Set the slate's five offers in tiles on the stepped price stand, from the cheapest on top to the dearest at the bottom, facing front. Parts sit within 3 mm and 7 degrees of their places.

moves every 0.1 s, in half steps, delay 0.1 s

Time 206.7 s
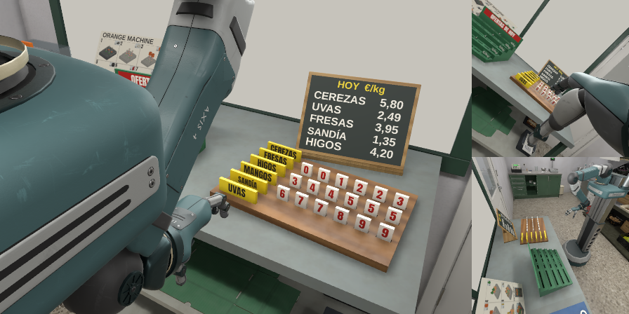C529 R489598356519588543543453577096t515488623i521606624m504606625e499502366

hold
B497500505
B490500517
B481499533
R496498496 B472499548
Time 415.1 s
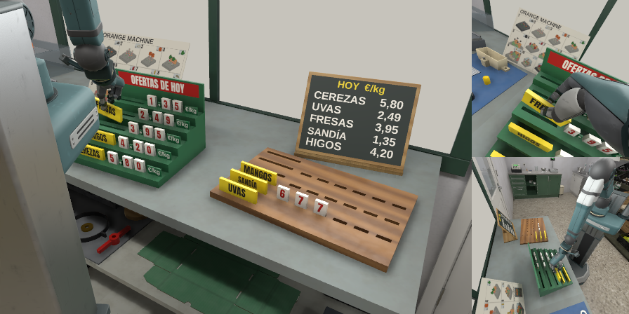C529 R409604508466592517543500590000t516538624i516558626m507544566e418473445

hold
hold
R504510502506496497500
R507518504509494495500
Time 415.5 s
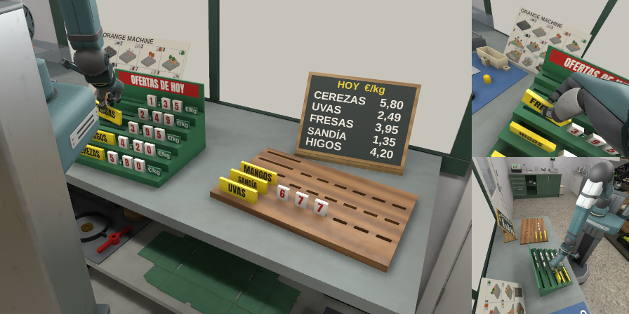C529 R408606508465592517543499590000t516538624i516558626m507544566e418474446

R504518504
R503514503501498499500
R501510499
R501508499
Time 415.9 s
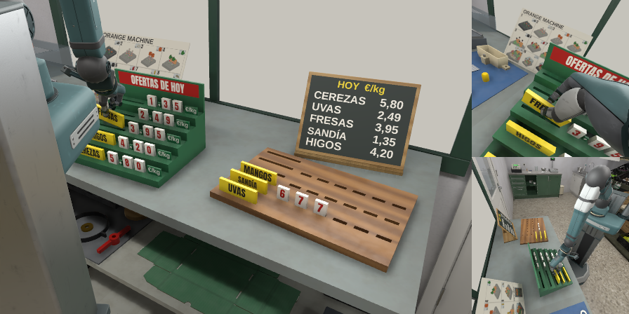C529 R409610508468593520541494591000t516538624i516558626m507544566e418479449

R500508500
R500508503
R501510501
R503512500
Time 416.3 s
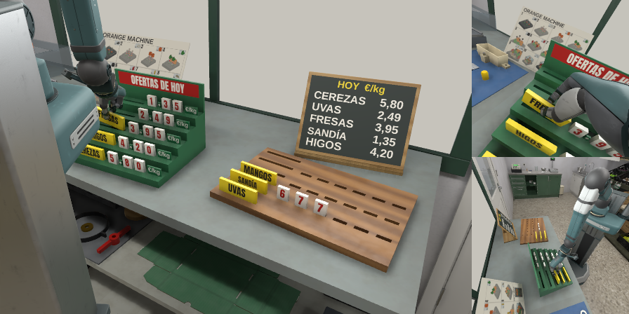C529 R409611509468593520541494591000t516538624i516558626m507544566e418480450

R501514501
R500514503
R499510501506500500500
R500506500510500499500
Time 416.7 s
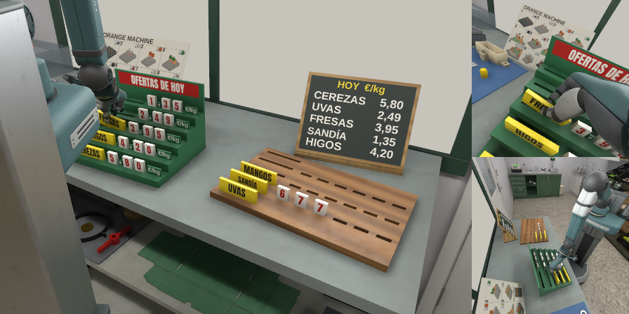C529 R409614509468593520541494591000t516538624i516558626m507544566e418483451

R500504500510500499500
R499506501508500500500
R499506501508500500500t499505499
R499506501506500500500
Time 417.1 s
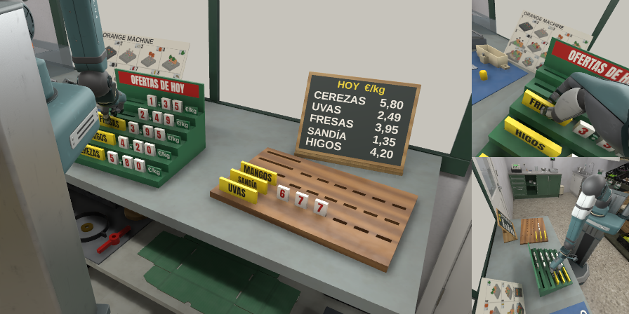C529 R409615509468591526540488591000t516538624i516558626m507544566e418486453

R499504501503500500500
hold
R500500500
hold
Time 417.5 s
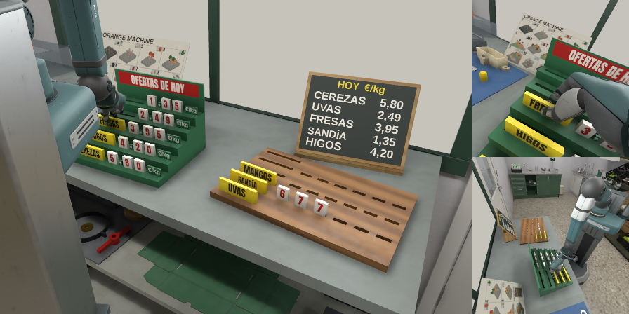C529 R409616510468590529540486590000t516537625i516557626m507544566e418487454

Rt500504499i501495499
Rt500501500i500498500
Rt500499500i500501500
Rt500497500i500503500
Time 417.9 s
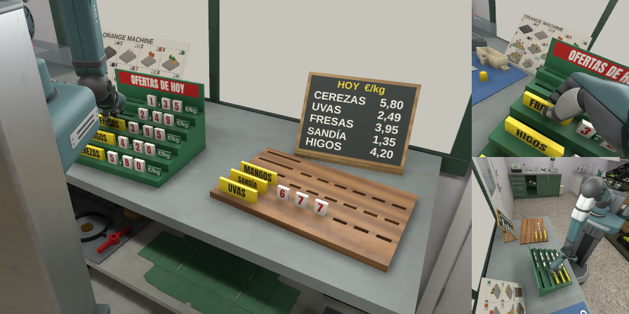C529 R409616510468590529540486590000t516537625i516558626m507544566e418487454

Rt500495500i500505500
Rt500494499i500505499m500500502
Rt500496500i500503500
Ri499501500
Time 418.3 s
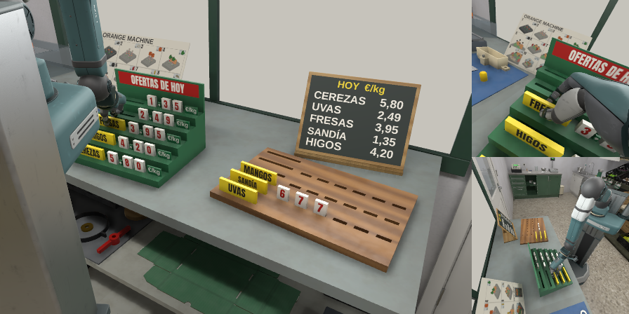C529 R409616510468590529540486590005t516533625i516562626m507544567e418487454

R500498500m500500502
R499484499
R502470496m499500502
R510470490499500499500m499500502
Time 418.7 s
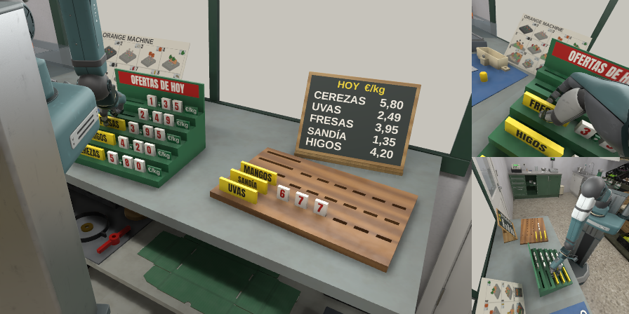C529 R409615510468590529540486590008t515530625i515563626m507543569e418486453

R525476482497500494500t500499500i500501500m500500502
R545484469495502491500m500500502
R565488455492504488500m500500502
R581490443489504486500m500500502
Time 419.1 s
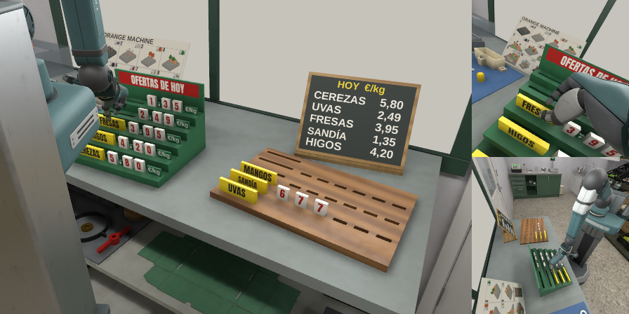C529 R414610505471592527540486590009t515530625i515564626m506543571e421480450

R592494435486504483500m500500502
R597498433486506483500m500500502
R599500433485508484500
R602502434483508485500
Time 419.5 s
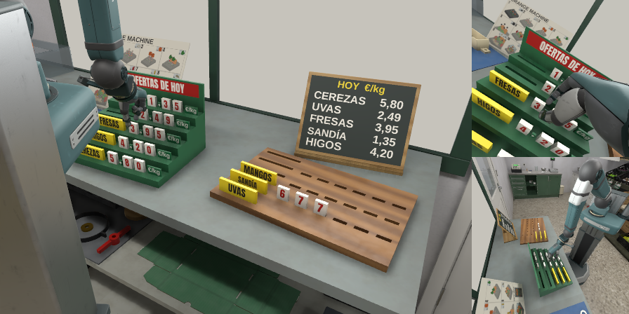C529 R433608492483597520542489590009t515530625i515564626m506543573e431474445

R602504434482508487500
R602506434482510487500
R602506434483510488500
R602508434482510490500
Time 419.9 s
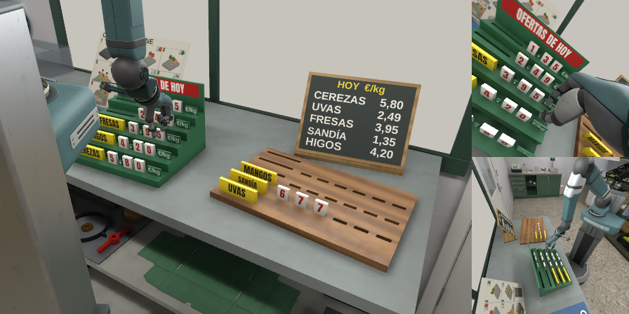C529 R455609477494599508548496588009t515530625i515564626m506543574e445471439

R604510432480510491500
R605512431480510494500
R604514432482510495500
R605516434482510495500
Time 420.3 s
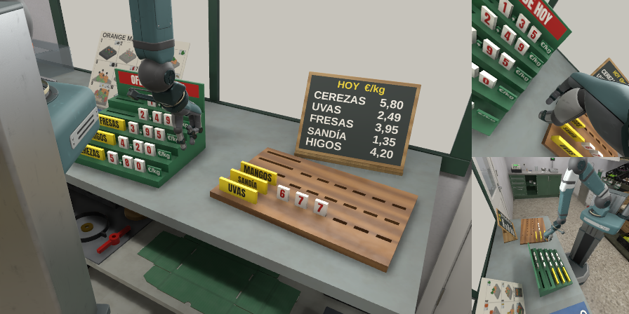C529 R476611462500600495554505584009t515530625i515564626m506543574e458470431

R604520432483508497500
R595524438484508498500
R584526446486506500500
R561528459489504500500
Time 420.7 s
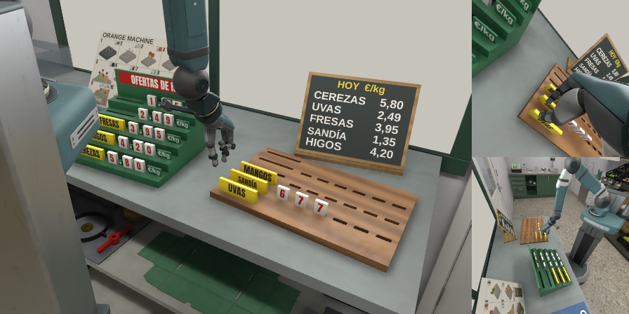C529 R497615448501598482560514579009t515530625i515564626m506543574e471473422

R538526473494502500500
R517516486
hold
R503500497
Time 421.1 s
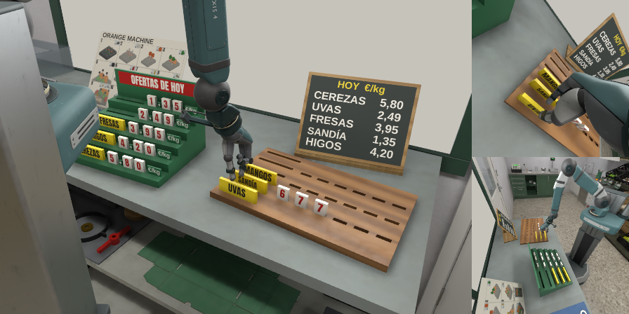C529 R505621442500597477561518577009t515530625i515564626m506543574e477477419

R501498499500500500500
hold
R500502500
R501518499
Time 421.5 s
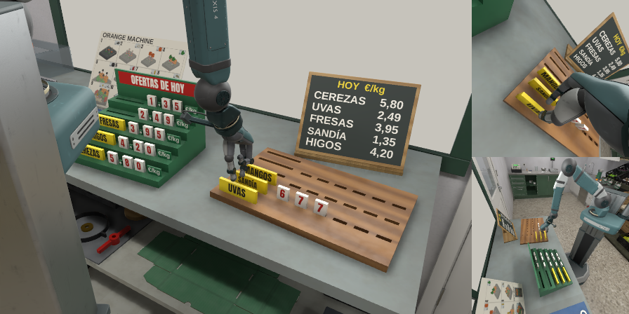C529 R506620442500597477561518577009t515530625i515564626m506543574e477477419

R501532499
R501534499
R500530500
R500524500
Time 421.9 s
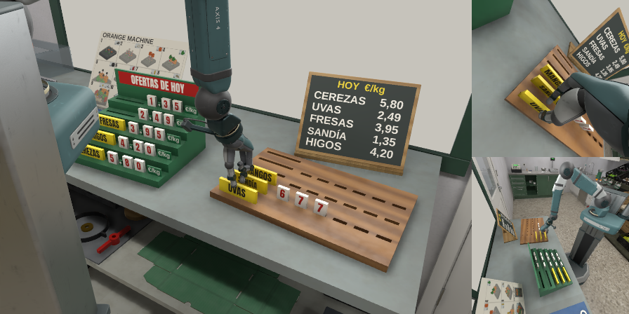C529 R506626441500597477561518577009t515530625i515564626m506543574e480482421

R500514500t500506500i501493500
R500506500
Rt500506500i501493500
Rt500506500i501493500
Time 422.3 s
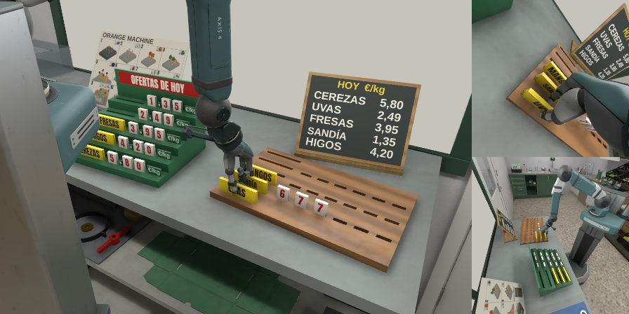C529 R506629441500597477561518577003t515533625i516560626m506543574e481485422

Rt500506499i501493499
Rt500504498i500495498m500500499
R500500500t500506497i500494497m500500497
R494490503500498500500i501494497
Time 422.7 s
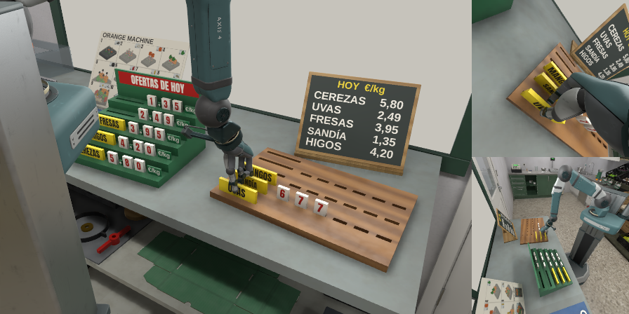C529 R506629441500597477561518577000t515536625i516556627m506543574e481485422

R488482508500496500500m500500497
R487480510500496500500m500500497
R486484508500496500500
R486488508500496500500t501505499m500500497
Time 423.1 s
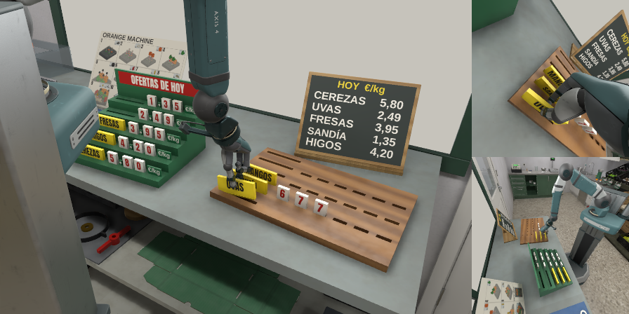C529 R504626443501597477560518578000t515536624i516557626m506543570e479483422

R488488508
R490486507499498501500
R491482505m500501498
R491472505500498500500
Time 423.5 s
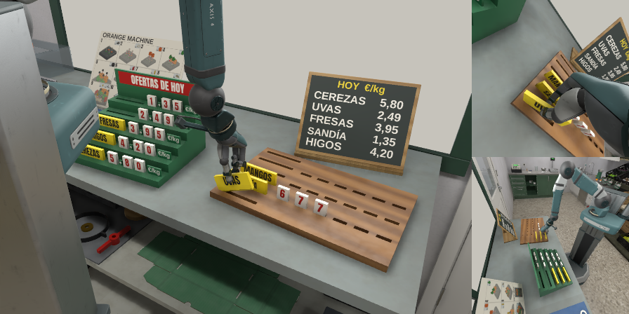C529 R502624444501597477558518580000t516536624i516556625m506543568e477480422

R487462510500496500500
R473446520503494500500
R457432533506494500500
R438428548507492502500
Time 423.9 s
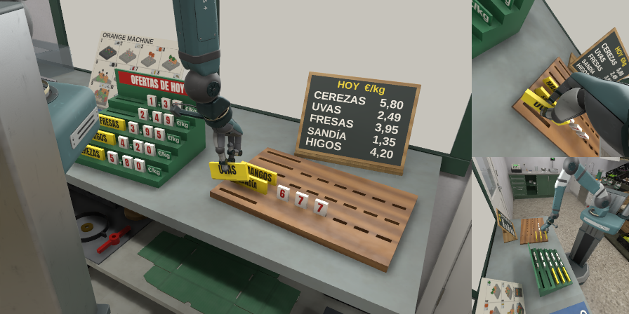C529 R499615447502597477555518581000t516536624i516556625m506545566e471472421

R421432559508492503500
R412442567513492505500
R406452572514492506500
R404460577515492508500
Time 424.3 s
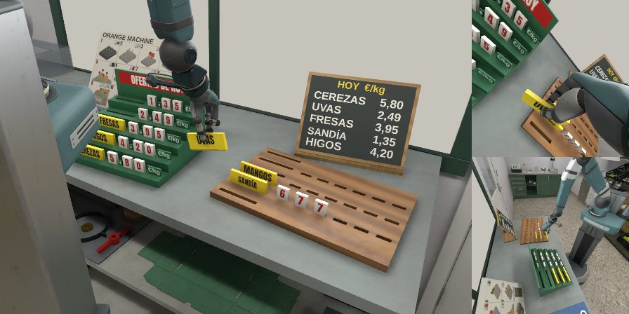C529 R483601458502599485550512586000t516536624i516556625m506545566e456460421

R402468579514492509500
R400476581515492510500
R397480581517494512500
R397486581515496513500
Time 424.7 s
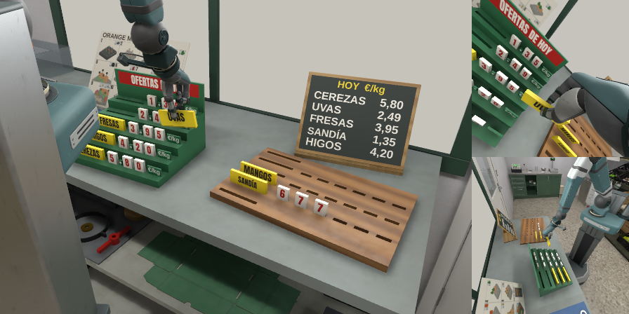C529 R463594475497600495544506589000t516536624i516556625m506545566e443456424

R399490582514496515500
R397494583515498516500
R397500583515498516500
R400506583514500517500
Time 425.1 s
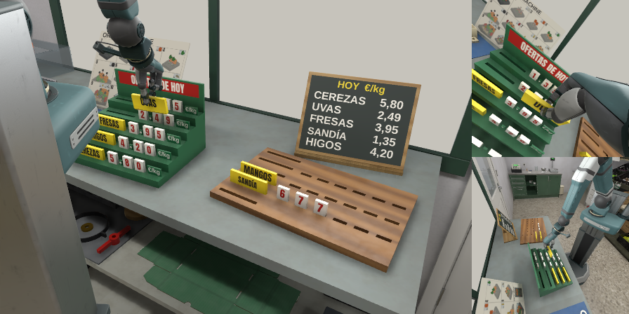C529 R442591493487599505541501591000t516536624i516556625m506545566e433458430

R401512582512502519500
R410520577512502519500
R422526569511502517500
R445532552507502513500
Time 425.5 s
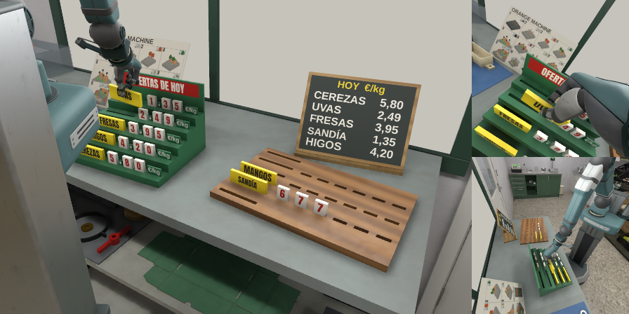C529 R422593510474596514542498591000t516536624i516556625m506545566e424464438

R469532535504502507500
R488520517
R496508504
R499502499501500501500
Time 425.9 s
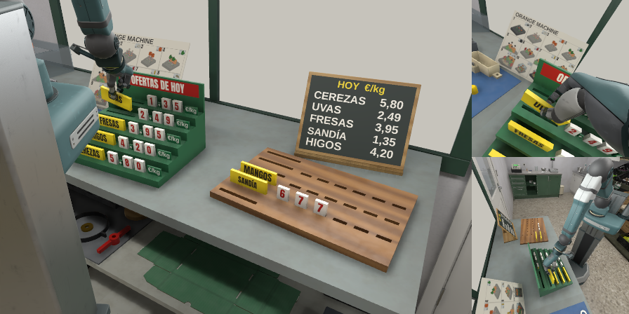C529 R414599519469593518543497590000t516536624i516556625m506545566e420472445

hold
R501502501
R504510504496498498500
R507518507494498497500
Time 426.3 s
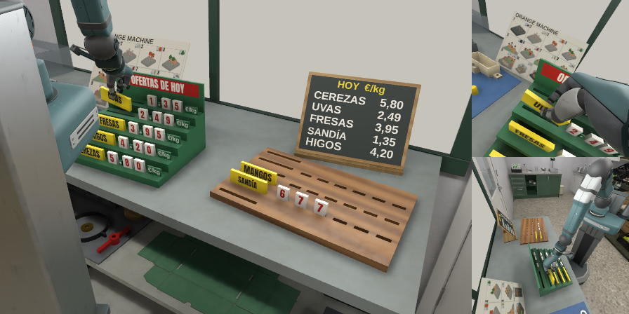C529 R414599519469593518543497590000t516536624i516556625m506545566e420472445

R507518507494498497500
R504514504
R501510501
R500508500
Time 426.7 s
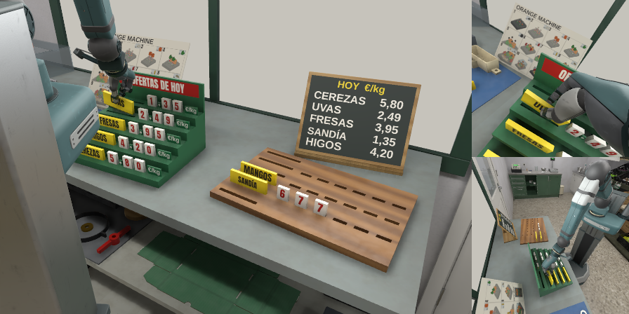C529 R415603520470594514542500591000t516536624i516556625m506545566e421475447

R500508500
R500508500
R501510501
R503512500
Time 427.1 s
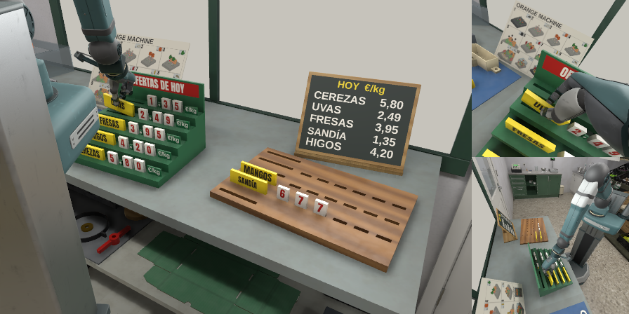C529 R415605520470594514542500591000t516536624i516556625m506545566e421476448

R501514501
R500512503503500500500
R499510501508500500500
R499506501513500499500
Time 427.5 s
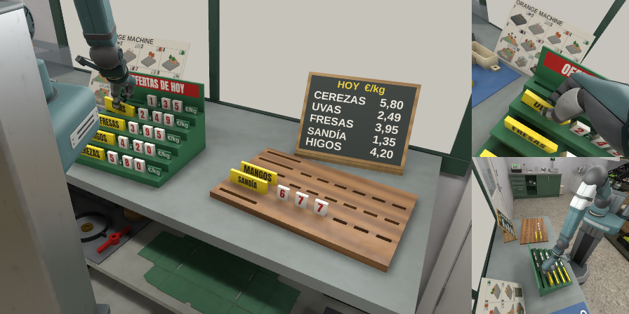C529 R415607520470594515542499591000t515536624i516556625m506545566e421479449

R499504501513498499500
R500506500513500499500
R499506501511500500500
R499506501508500500500
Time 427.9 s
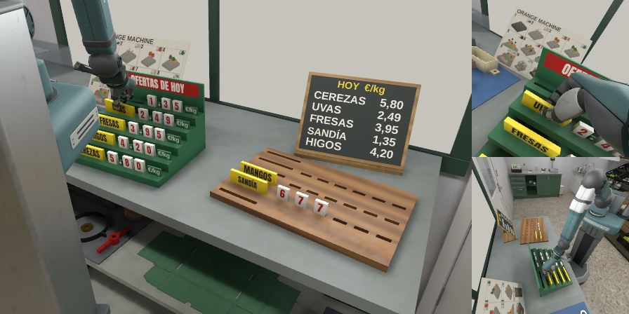C529 R415609521471593523541490591000t516536624i516556625m506545566e421481451

R499504501506500500500
hold
hold
R500500500t500504499i500496499
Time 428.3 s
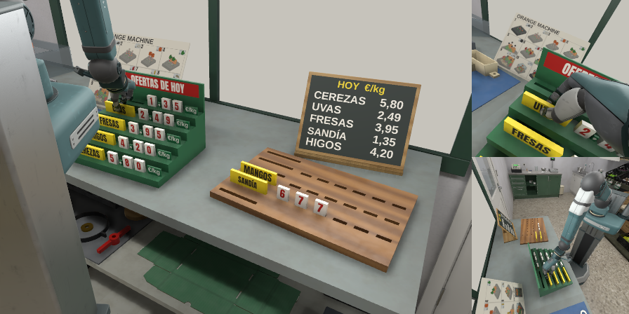C529 R415609521470592527541487590000t516536624i516556625m506545566e421483452

Rt500501500i500499500
Rt500499500i500501500
Rt500497500i500503500
Rt500495500i500505500
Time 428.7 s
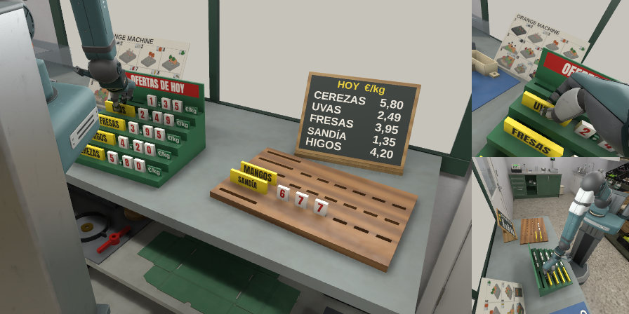C529 R415609521470592527541487590001t516535625i516558626m506545566e421483451

hold
Rm500500502
Rm500499505
R500496500i499501500
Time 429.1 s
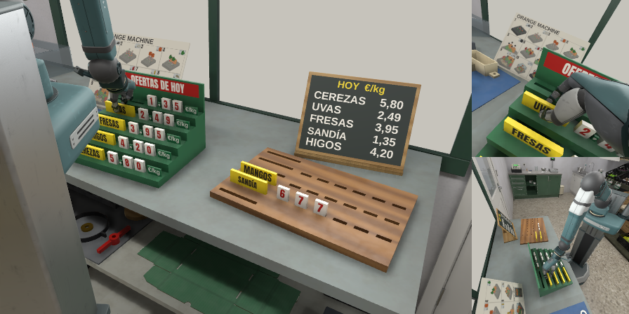C529 R415609521470592527541486590007t516531625i516562626m507544567e421483452

R499482499m500499505
R502468496t499500500
R512464489496506504500
R526466481490516512500t500499500i500501500m500500502
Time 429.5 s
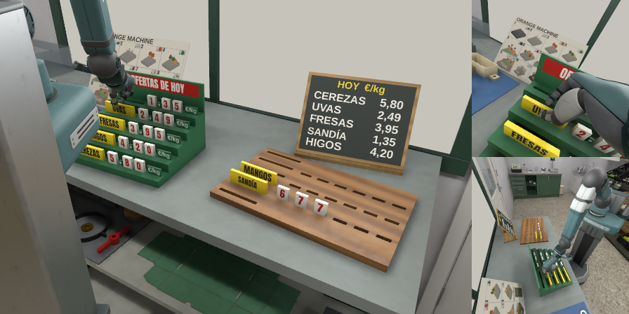C529 R415605520470592527542487590007t515531625i515563626m507543573e421480450

R543472470485530522500t500499500
R561478459479542531500
R578486446474556536500
R591490439472566540500
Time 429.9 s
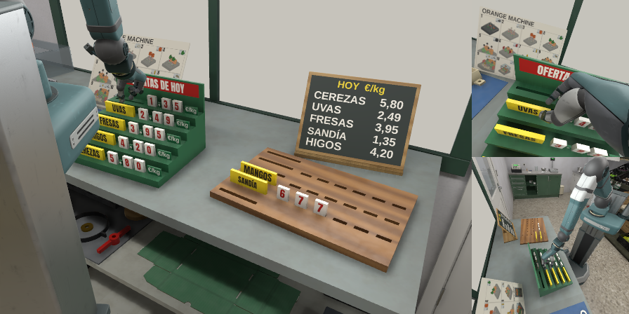C529 R425599513460588525564508576009t515530625i515564626m507543574e425472444

R599494433471576542500
R604500429471582542500
R605504428471586539500
R604506427472588537500
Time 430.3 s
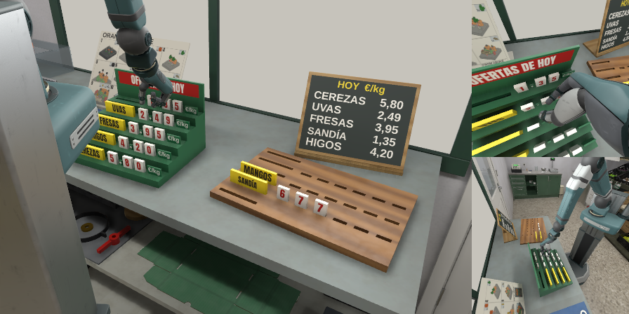C529 R445598499450580534586544525009t515530625i515564626m507543574e435465437

R604508427472590535500
R602512428471590530500
R602514428471590527500
R601516429471592525500
